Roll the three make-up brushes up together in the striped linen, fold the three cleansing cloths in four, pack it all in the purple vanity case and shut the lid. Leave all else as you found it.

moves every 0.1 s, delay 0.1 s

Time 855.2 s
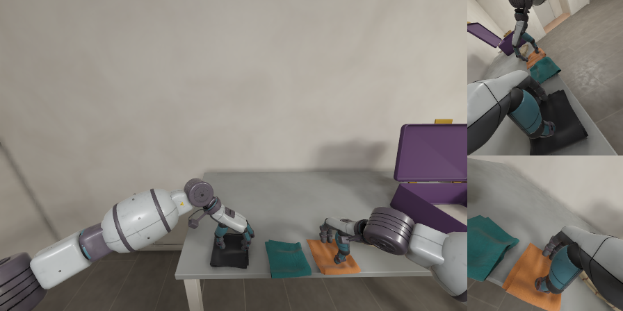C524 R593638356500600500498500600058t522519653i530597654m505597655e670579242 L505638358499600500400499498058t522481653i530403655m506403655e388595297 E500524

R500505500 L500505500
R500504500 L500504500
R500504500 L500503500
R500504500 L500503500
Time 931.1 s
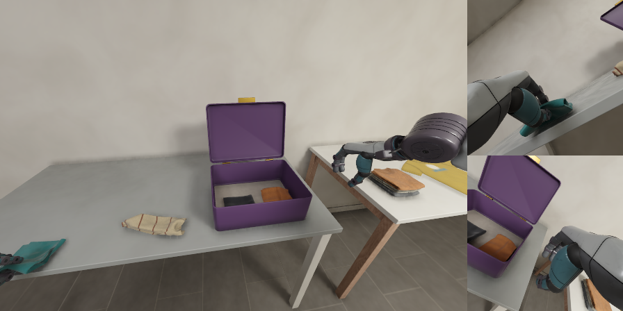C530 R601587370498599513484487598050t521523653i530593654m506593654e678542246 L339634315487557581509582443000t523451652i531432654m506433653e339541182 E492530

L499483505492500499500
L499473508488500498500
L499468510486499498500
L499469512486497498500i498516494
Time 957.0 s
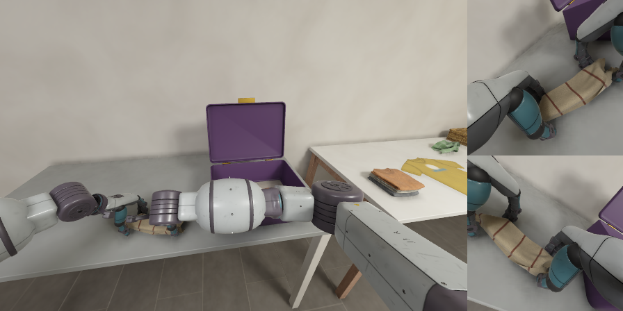C530 R450639357496600501489499599048t522527652i530594654m506598654e572583332 L406640361503600499482500402073t521488653i530395655m506395654e343561238 E492530

Rt499494501i500502500m500499500 Lt500498500m500500501
Rt499492500i500504500m500503500 Lt500492500i500503500m500502500
Rt499488500i500508500m500506500 L500503500t501485500i500507500m500504500
Rt499487500i500508500m500507500 Lt501481498i500511499m500506499
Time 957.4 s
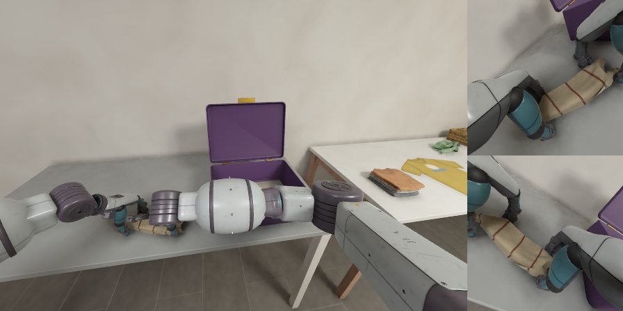C530 R450639357496600501489499599056t522522653i530598654m506599654e572583332 L406640361503600500482500402071t521487653i530396655m506396655e343561238 E492530

Rt500489500m500506500 Lt501486498i500508499
Rt500492500m500505500 Lt500492499i500505500m500506500
Rt500494500m500504500 L500502501t499501500i500502500
Lt499506501i500499500m500502501
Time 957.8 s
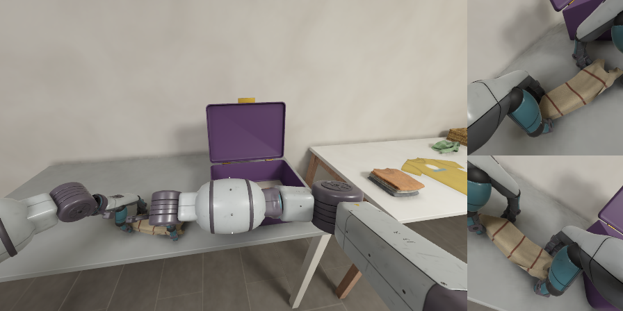C530 R450639357496600501489499599074t521510653i530605654m506605654e572583332 L406640361503600499482500402050t522473652i530404654m506402654e343561238 E492530

Rt500502500i500499500m500501500 Lt499506501i500498500
Rt500509500i500495500m500497500 Lt500507501i500496500m500498500
R500503500t501518500i500490500m500494500 Lt500508500i500496500m500497500
Rt501525498i500486499m500492499 Lm500496500
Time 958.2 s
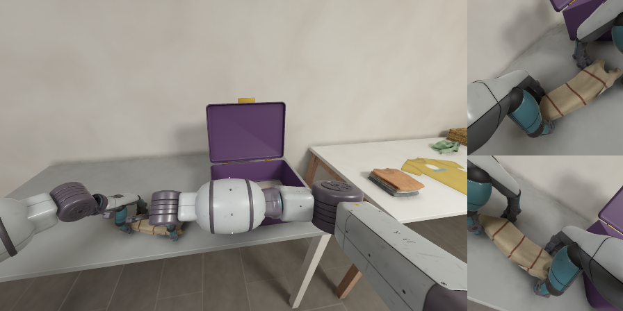C530 R450639357496600501489499599071t521512653i530602654m506605654e571583332 L406640361503600499482500402056t521478653i530402654m506402654e343561238 E492530

Rt501520498m500493499 Lt500507500i500498500
Rt499490500i500508500m500501500 Lt500505500
R500501501500500500500t499480501i500512501m500504501 L500501501t500504501m500497501
Rt499477501m500504501 Lm500497501
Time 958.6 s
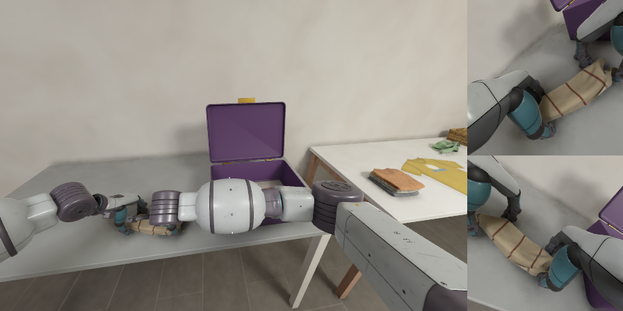C530 R450639357496600501489499599052t522525652i530597654m506600654e572583332 L406640361503600499482500402065t521485653i530399654m506400654e343561238 E492530

Rt499484500i500503500
Rt500492500
Rt500503500 Lm500497501
Rt500507500 Lt500501499i500501500m500498500
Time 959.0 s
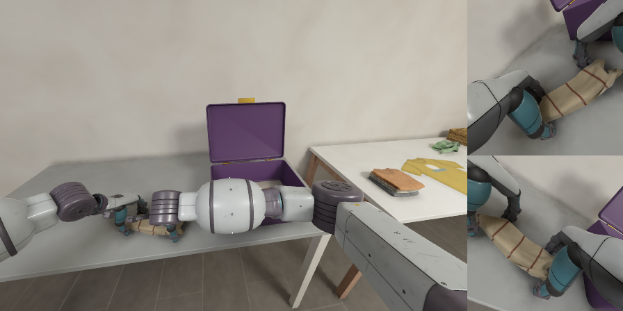C530 R450639357496600501489499599077t521505653i530603654m506602654e572583332 L407640361503600499482500402067t521487654i530399654m506399654e343561238 E492530

Rt500508500m500502501 Lm500499500
Rt500506500 Lt500493499i500505500m500503499
R500502500t500505500 L500502500t501485499i500509499m500505499
R500503500 Lt501482499i500511499m500507499
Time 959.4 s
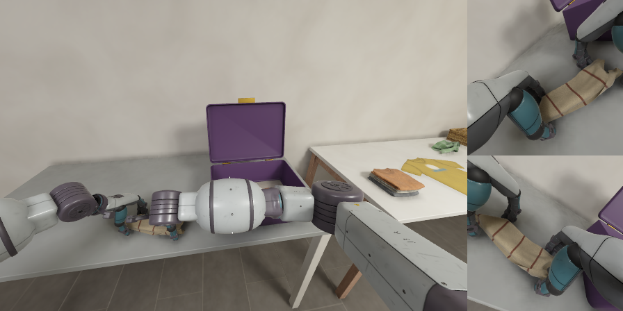C530 R450639357496600501489499599069t521513653i530603654m506602654e572583332 L407640361503600500482500402063t521484653i530402654m506400654e343561238 E492530

L500502500t500502501i500496501m500499501
Lt499508501
Lt499510501i500492501
Ri500499500 Lt499506501i500500499m500500501
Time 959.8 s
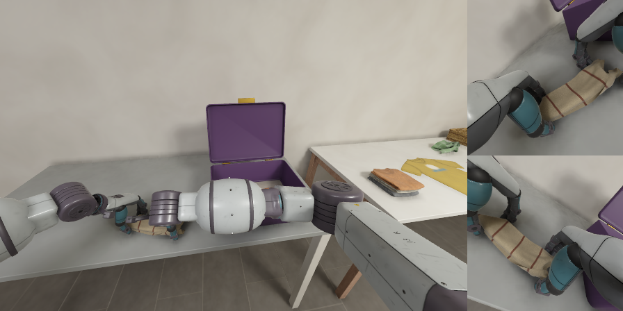C530 R450639357496600501489499599068t521514653i530603654m506603654e572583332 L407640361503600499482500402059t521481653i530401655m506402654e343561238 E492530

R500502501m500500501 Lt500504500i500502499
Rt501509500i500494500m500497500 Lt500499500i500501500
R500503501t501516499i500490499m500494499 Lt501493499i500501500m500501499
Rt501518498i500488499m500493499 L499503500t501488499i500503500m500502499
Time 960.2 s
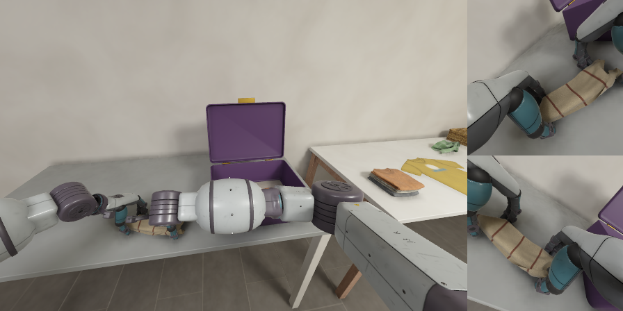C530 R450639357496600501489499599062t522518653i530599654m506602655e572583332 L407640361503600499482500402062t521484654i530401655m506402655e343561238 E492530

Rt500511499i500493500 Lt501487498i500505499m500503499
Rt500501500i500499500m500497500 Lt500490499i500504500m500503500
Rt499495501 Lt500487498i500507499m500505499
Rt499492501i500504500m500500501 Lt500492499i500505500m500504500
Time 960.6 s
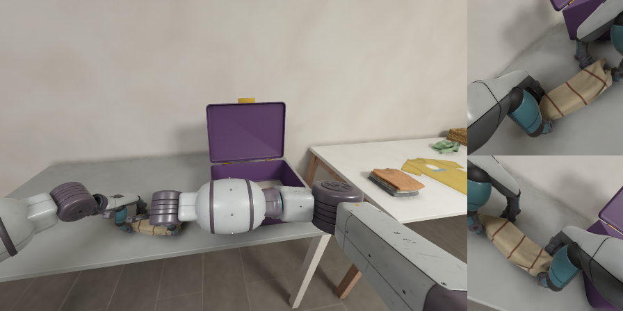C530 R450640357496600501489499599042t522530652i530591654m506595654e572583332 L406640361503600499482500402049t522474652i530405654m506405654e343561238 E492530

Rt499490501i500505501m500502501 Lt500495500i500504500
Rt499490501i500505501 L500502501t500497500i500503500
Rt500491501m500503501 Lt500498500m500500501
Rt500492501 Lt500499500i500502500
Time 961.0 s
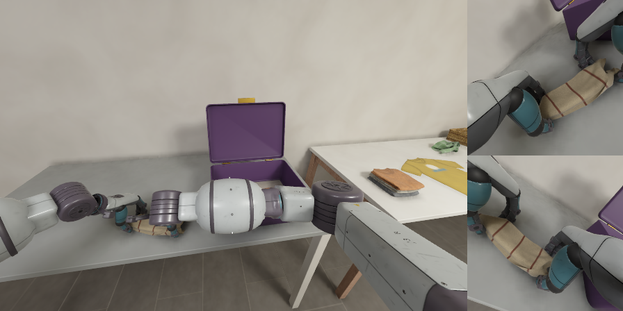C530 R450639357496600501489499599053t521523653i530596655m506595654e572583332 L406640361503600499482500402046t522474653i530405654m506409654e343561238 E492530

hold
Rt500497500i500499500m500501500
R499502500t500502500m500499500 Lt500500501m500499500
Rt500507499i500496499m500498499 Lt500501500
R500503500t500512499i500493499m500496499 Lt500503500m500498500
Rt501514498i500493499m500496499 Lt500501500i500501500m500500501
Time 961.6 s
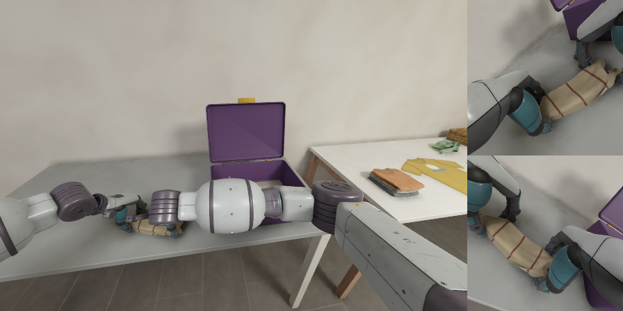C530 R450639357496600500489499599055t521520653i530595655m506596654e571583332 L406640361503600499482500402047t522474653i530405655m506408654e343561238 E492530

R500502501t501522496i500488498m500493499 Li500504500m500501500
Rt501519496i500488498m500492499 Lt500497500i500503500
Rt500509499i500493499m500495500 Lt501490499i500507499m500503499
R500502500t500499501i500498501m500497501 Lt501484497i500510498m500505499
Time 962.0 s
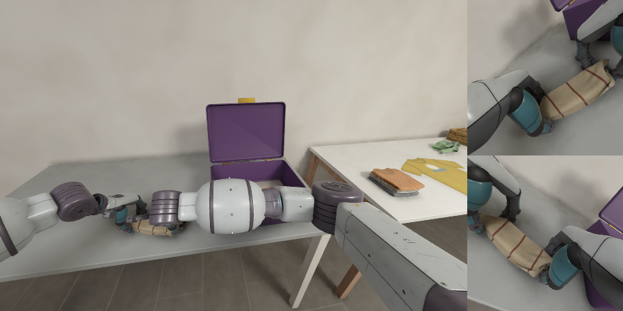C530 R450640357496600500489499599025t522541650i530583653m506588653e572583331 L406640361503600499482500402047t521475653i530407655m506409654e343561238 E492530

Rt500495502i500501501m500498501
Rt500495502i500501501 Lt501486498
Rt500496502 Lt501490499i499508499
Rt500496502i500501501 Lt500493499i499507499m500499500
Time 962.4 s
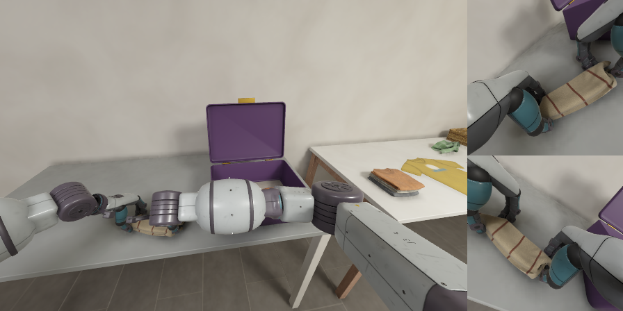C530 R450640357496600501489499599024t522539651i530582654m506585654e572583332 L406640361503600499482500402042t522472653i530406654m506413653e343561238 E492530

Rt500495501i500501500 Lt501487498i500511499m500501500
Rt500491501i500504500m500502500 L500502500t501485497i500512498m500502500
Rt500488501i500506500m500505501
Rt500489501i500506501m500505501 Lt501486497
Rt500490501 Lt501488498
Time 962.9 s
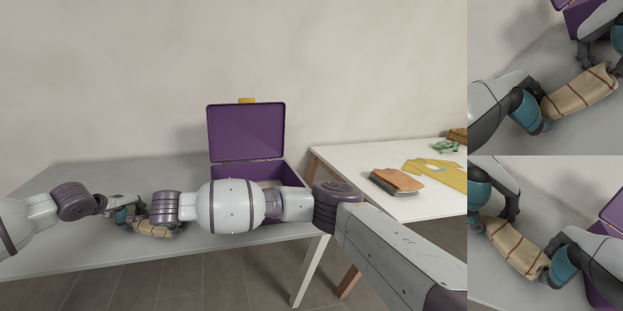C530 R450640357496600500489499599032t521534652i530586654m506586654e572583332 L406640361503600499482500402040t522471653i530406655m506415653e343561238 E492530

R500503500t500491501m500503500 Lt501489498i500511499
Lt501490498i500510499
R500502500t500496501i500499500 Lt501491499
Rt500502500i500497499m500499500 L500503501t501483497i500515498m500502500
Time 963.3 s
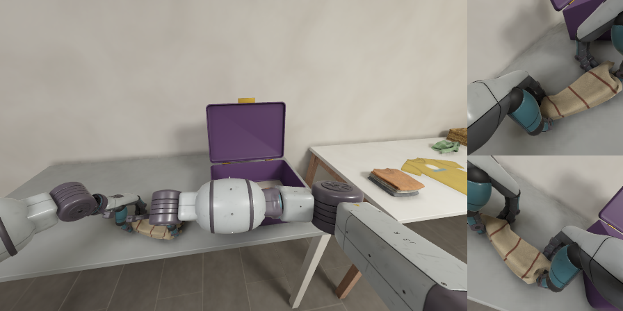C530 R450639357496600500489499599043t521526653i530590655m506590654e572583332 L406640361503600499482500402040t522471653i530406655m506415653e343561238 E492530

R500503500t501511499i500492499m500496500 Lt502476494i500519496m500504499
Rt500503500i500499500m500497500 L500502500m500504499
Rt500506499i500497500m500499500 Lt502479494i499518496
Rt501511498i500493499m500497499 Lt502476494i499521496m500503500
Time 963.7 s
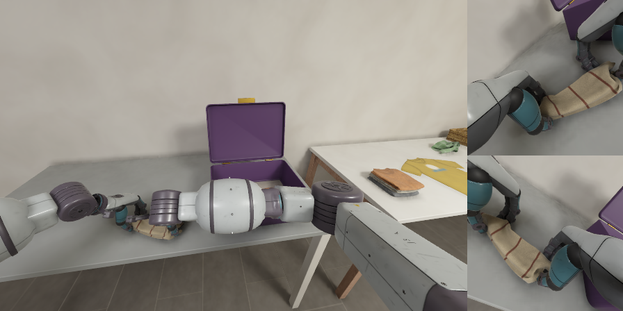C530 R450639357496600500489499599035t522530653i530584654m506587654e572583332 L406640361503600499482500402036t521469653i530407655m506418653e343562238 E492530

R500502501t500501500i500499500m500498500 L500503501t502475493
Rt500504500i500498500m500498500 Lm500502499
R500502502t501508499i500496499m500496500 Li500522495
Rt502516496i500489497m500494498 L500502500
